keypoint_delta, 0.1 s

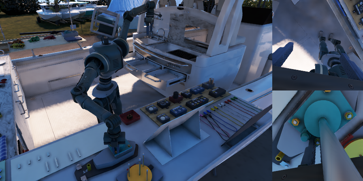R -114 776 666, 0 100 0, 100 0 4, 12. L 115 330 1574, 0 100 0, -31 0 -95, 110. Base. Camera 865, 0 51 86, 100 0 0

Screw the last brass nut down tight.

R501500500512500506488500495 L500500500 B500500500
